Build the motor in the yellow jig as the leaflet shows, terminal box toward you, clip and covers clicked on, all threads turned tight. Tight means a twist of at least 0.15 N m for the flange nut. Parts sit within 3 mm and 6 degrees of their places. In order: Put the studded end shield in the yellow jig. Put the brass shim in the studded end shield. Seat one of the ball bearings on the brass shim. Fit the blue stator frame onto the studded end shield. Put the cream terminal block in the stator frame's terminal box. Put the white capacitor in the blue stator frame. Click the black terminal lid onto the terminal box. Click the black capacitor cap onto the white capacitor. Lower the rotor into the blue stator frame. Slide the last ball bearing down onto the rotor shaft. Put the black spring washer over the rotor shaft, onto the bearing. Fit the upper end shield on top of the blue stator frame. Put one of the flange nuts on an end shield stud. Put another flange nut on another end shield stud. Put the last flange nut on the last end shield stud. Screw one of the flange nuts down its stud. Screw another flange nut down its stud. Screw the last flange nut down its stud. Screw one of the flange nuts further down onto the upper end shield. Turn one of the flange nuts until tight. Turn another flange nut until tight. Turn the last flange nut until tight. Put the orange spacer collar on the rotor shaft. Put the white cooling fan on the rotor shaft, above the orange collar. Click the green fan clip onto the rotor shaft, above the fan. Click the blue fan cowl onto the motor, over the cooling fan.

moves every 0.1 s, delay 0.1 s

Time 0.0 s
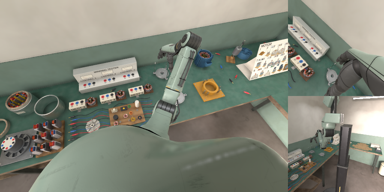C559 R535650401500600500453500589115t519487648i527625649m505626650r484626645e523635309 E472559

hold
B500500499
B500500496
B500500491
B500500486
B500500482
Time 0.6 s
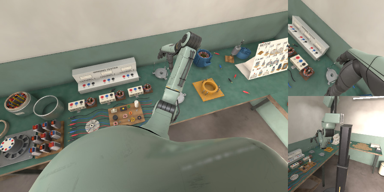C559 R535650401500600500453500589115t519487648i527625649m505626650r484626645e523635309 E472559

B500500478
R501500500 B500500474
B500500470
B500500466
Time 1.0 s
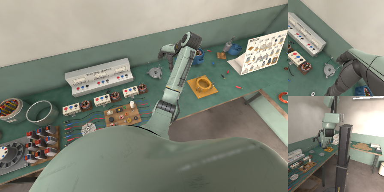C559 R535650401500600500453500589115t519487648i527625649m505626650r484626645e523635309 E472559

B500500462
B500500458
B500500455
R501500499 B500500452
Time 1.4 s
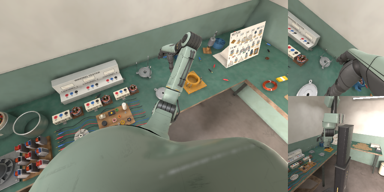C559 R535650401500600500453500589115t519487648i527625649m505626650r484626645e523635309 E472559

B500500448
B500500445
B500500443
B500500441
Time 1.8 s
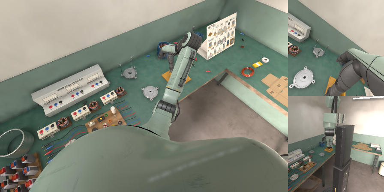C559 R535650401500600500453500589115t519487648i527625649m505626650r484626645e523635308 E472559

B500500439
B500500436
B500500434
B500500433
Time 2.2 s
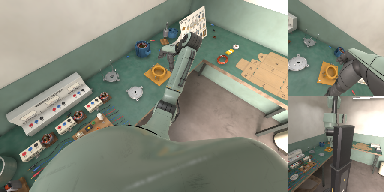C559 R535650401500600500453500589115t519487648i527625649m505626650r484626645e523635308 E472559

B500500432
R500499500 B500500431
B500500430
B500500429
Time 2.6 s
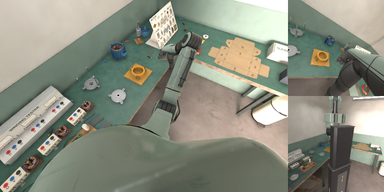C559 R535650401500600500453500589115t519487648i527625649m505626650r484626645e523635309 E472559

B500500429
B500500429
B500500430
B500500431
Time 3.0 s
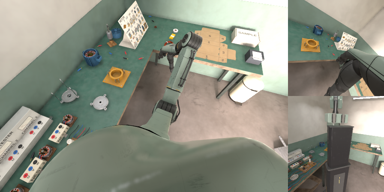C559 R535650401500600500453500589115t519487648i527625649m505626650r484626645e523635309 E472559

B500500431
B500500433
B500500434
B500500436
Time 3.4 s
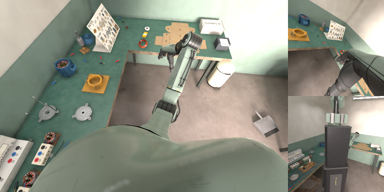C559 R535650401500600500453500589115t519487648i527625649m505626650r484626645e523635309 E472559

B500500438
B500500440
B500500442
B500500445
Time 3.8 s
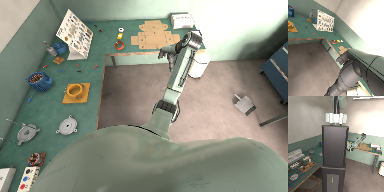C559 R535650401500600500453500589115t519487648i527625649m505626650r484626645e523635309 E472559

B500500448
B500500451
R499500500 B500500454
B500500458
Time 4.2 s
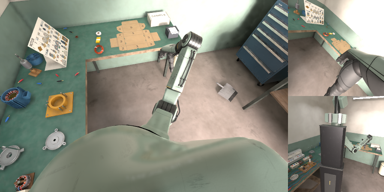C559 R535650401500600500453500589115t519487648i527625649m505626650r484626645e523635309 E472559

B500500462
B500500465
B500500469
R499500500 B500500473
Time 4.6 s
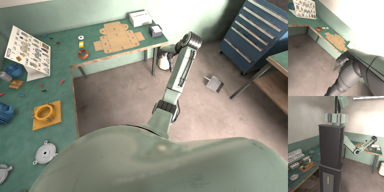C559 R535650401500600500453500589115t519487648i527625649m505626650r484626645e523635309 E472559

B500500477
B500500481
B500500486
R499500500 B500500490
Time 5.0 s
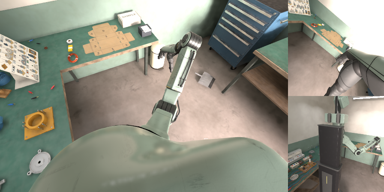C559 R535650401500600500453500589115t519487648i527625649m505626650r484626645e523635309 E472559

B500500494
B501500498
R499499500 B505500500
B511500501
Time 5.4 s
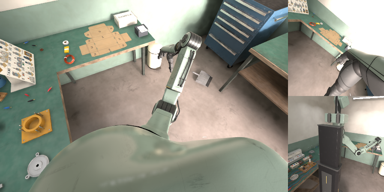C559 R535650401500600500453500589115t519487648i527625649m505626650r484626645e523635309 E472559

B518500500
B525500500
B532500500
B538500499
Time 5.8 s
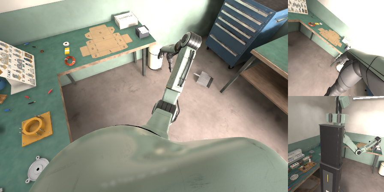C559 R534650402500600500453500589115t519487648i527625649m505626650r484626645e523635309 E472559

B542500499
B547500499
B552500499
B555500499
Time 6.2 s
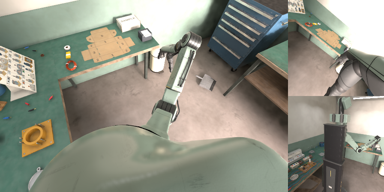C559 R534650402500600500453500589115t519487648i527625649m505626650r484626645e523635309 E472559

B559500499
B561500499
B563500498
B563500498
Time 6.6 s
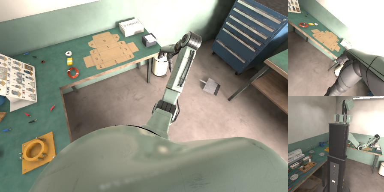C559 R535650401500600500453500589115t519487648i527625649m505626650r484626645e523635309 E472559

B563500499
B563500499
B562500499
B560500498
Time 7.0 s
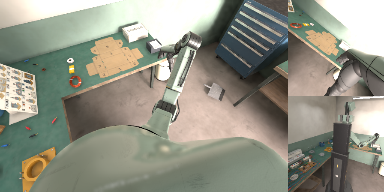C559 R534650401500600500453500589115t519487648i527625649m505626650r484626645e523635309 E472559

B557500499
B554500499
B550500499
B545500499
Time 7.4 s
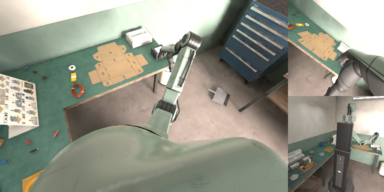C559 R535650401500600500453500589115t519487648i527625649m505626650r484626645e523635308 E472559

B540500499
B535500499
B529500499
B522500500
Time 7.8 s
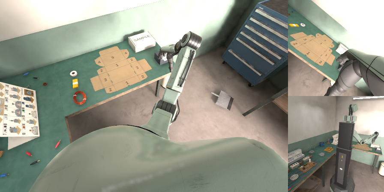C559 R535650401500600500453500589115t519487648i527625649m505626650r484626645e523635308 E472559

B515500500
B509500500
R501499498
B500500504
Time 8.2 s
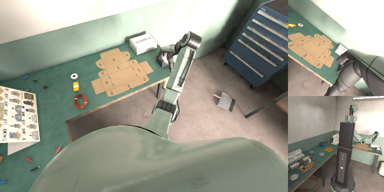C559 R535650401500600500453500589115t519487648i527625649m505626650r484626645e523635308 E472559

B499500509
B500500514
B500500518
B500500522
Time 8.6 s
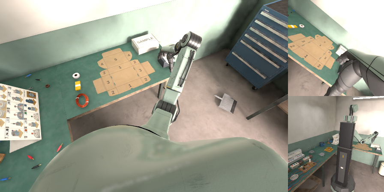C559 R535650401500600500453500589115t519487648i527625649m505626650r484626645e523635309 E472559

R499500500 B500500527
B500500531
B500500535
R499500500 B500500539
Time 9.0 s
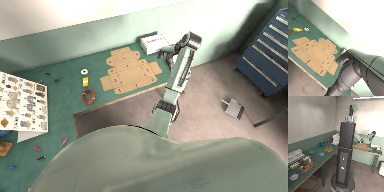C559 R534650401500600500453500589115t519487648i527625649m505626650r484626645e523635309 E472559

B500500543
R499500500 B500500547
B500500551
B500500554
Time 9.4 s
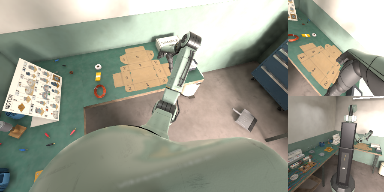C559 R534650401500600500453500589115t519487648i527625649m505626650r484626645e523635309 E472559

B500500556
R499500500 B500500559
B500500562
B500500564
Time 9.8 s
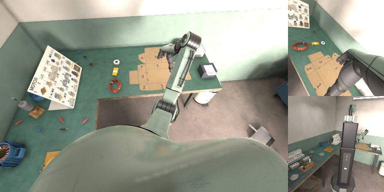C559 R534650401500600500453500589115t519487648i527625649m505626650r484626645e523635309 E472559

B500500565
B500500567
B500500568
B500500569
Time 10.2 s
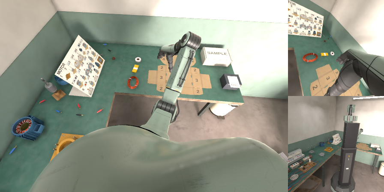C559 R534650401500600500453500589115t519487648i527625649m505626650r484626645e522635309 E472559

B500500570
B500500570
B500500570
B500500570
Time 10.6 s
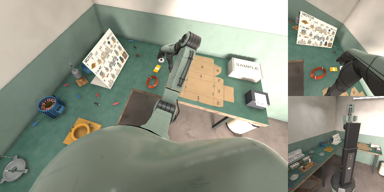C559 R534650401500600500453500588115t519487648i527625649m505626650r484626645e523635309 E472559

B500500570
B500500568
B500500566
B500500565
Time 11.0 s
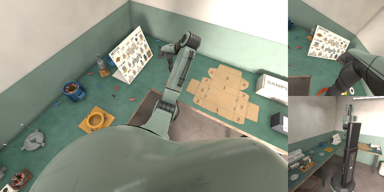C559 R534650401500600500453500588115t519487648i527625649m505626650r484626645e523635309 E472559

B500500564
B500500561
B500500558
B500500556
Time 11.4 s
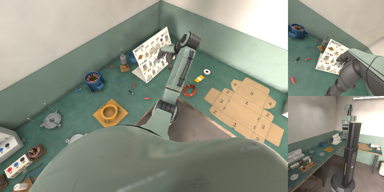C559 R534650401500600500453500589115t519487648i527625649m505626650r484626645e523635309 E472559

B500500553
B500500550
B500500547
B500500543
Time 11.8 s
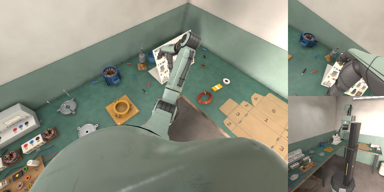C559 R534650401500600500453500589115t519487648i527625649m505626650r484626645e523635309 E472559

B500500538
R501499500 B500500534
B500500530
B500500526
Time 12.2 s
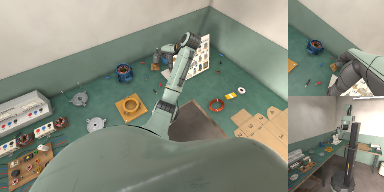C559 R534650401500600500453500589115t519487648i527625649m505626650r484626645e523635309 E472559

B500500522
R500500499 B500500517
R501500499 B500500512
B500500507
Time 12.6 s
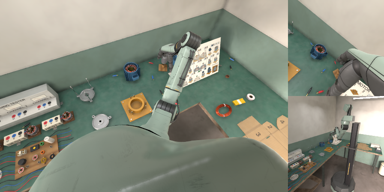C559 R534650401500600500453500588115t519487648i527625649m505626650r484626645e523635309 E472559

R501500500
hold
hold
hold
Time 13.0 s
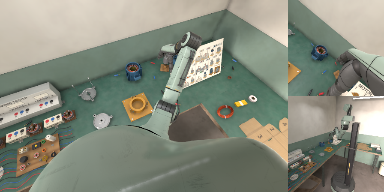C559 R535650401500600500453500589115t519487648i527625649m505626650r484626645e523635309 E472559

E508499
E531497
E564494
E596491
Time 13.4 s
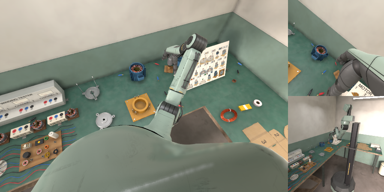C558 R546650398500600500460500592115t519487648i527625649m505626650r484626645e528635307 E476558

E618489
E625488
E616489
E591492
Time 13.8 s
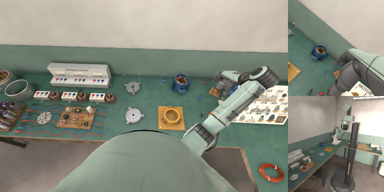C556 R620651355500600500508500600115t519487648i527625649m505626650r484626645e560636283 E504556

E556495
hold
hold
hold
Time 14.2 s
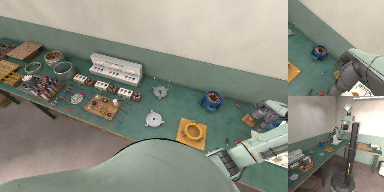C554 R647651321500600500533500595115t519487648i527625649m505626650r484626645e571636266 E519554

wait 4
Rt500496499i500506498m500502499
Rt499486493i500516491m500511494r500506497
Rt498477486i500523485m500521486r500514492
Rt502475482i500524480m500521483r500523484
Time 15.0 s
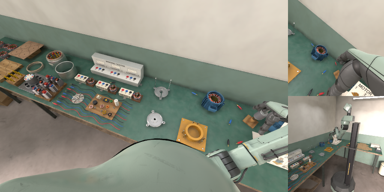C554 R647651320500600500533500594115t519482646i527631647m505629648r484627645e571636266 E519554

Rt503482485m500519484r500523482
Rt500491491i500508491m500511490r500513488
Rr500508492
Rt499499499m500502498
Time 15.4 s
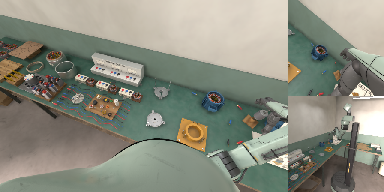C554 R647651320500600500533500594115t521457627i527654627m505654629r484653626e571636266 E519554

Rt500500499
R500505500r500501499e500505500
R500513500e500513500
R500521500e499520500
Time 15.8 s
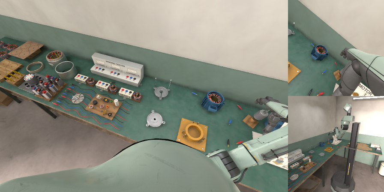C554 R647651320500600500533500594115t519456626i527655626m505656627r484656623e571636266 E519554

R500524500e499522500
R500524500e499522500
R500521500e500521500
R500514500e502519501
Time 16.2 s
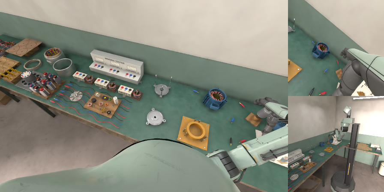C554 R647653320500600500533500594115t519457626i527655626m505656627r484656623e571637266 E519554

R500505500
hold
hold
hold
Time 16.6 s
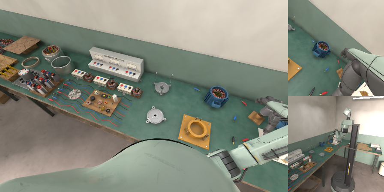C554 R647651320500600500533500594115t519457626i527655626m505656627r484656623e571636266 E519554

hold
R493494506500499500500t501502502i500498502m500498502r500497502
R484490514500497500500t501506505i500495506m500494506r500494506
R470495526500494500500t500509509i500491508m500491508r500491509
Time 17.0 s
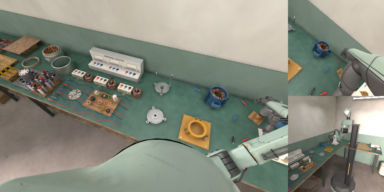C554 R646650321500600500533500594115t519457626i527655626m505655627r484656623e571636266 E519554

R459503536500492501500t500511509i500489509m500489509r500490510
R454508541499492501500t500511508i500494505m500489509r500492507
R453509542500492501500t500503503i500496504m500495504r500494504
R453508542500491501500t500499500i500496504m500496503r500495503
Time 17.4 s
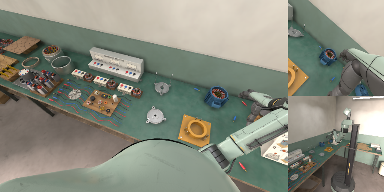C554 R630650335500600499523501597115t519469636i527644636m505643638r484645634e564640273 E519554

R453508541500491501500t500498499i500495504r500497502
R453508541500491501500t500500499
R453508542500491501500t500502501
R453508542501492501500t500504502
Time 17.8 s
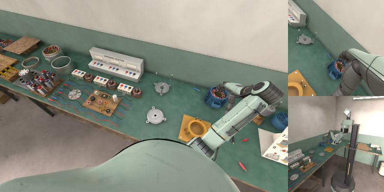C554 R609654354499600499509501600115t520469637i527639640m505639641r484640637e555643281 E519554

R454508541501492501500t500505502i500496501m500498501
R454508541500491501500t500501500i500500499m500501500
R453508541500491500500t500500501i500501499m500501500
R453508541501491500500t500499500
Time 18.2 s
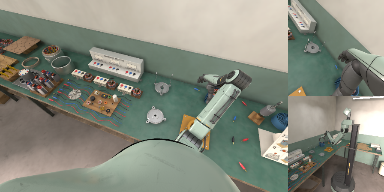C554 R589658372498600498496502600115t520474639i527637641m505638641r484640637e546644289 E519554

R453508541501491501500i500501500
R453508541500492501500
R454507541500492501500
R454507542501492501500
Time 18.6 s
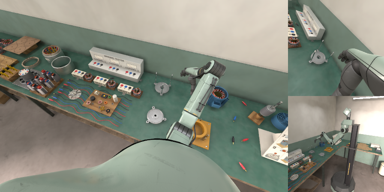C554 R568661391498600497483502598115t520473639i527639640m505640641r484640637e538642298 E519554

R454507542501491500500
R454508540501491500500
R457508538501492501500
R469510528501495501500
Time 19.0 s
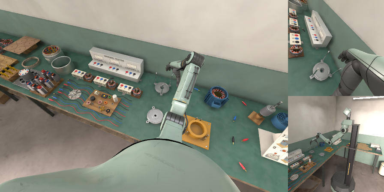C554 R547665409498600496470503595115t520473639i527639640m505640641r484640637e531636309 E519554

R483512516501497500500
R494509506
hold
hold
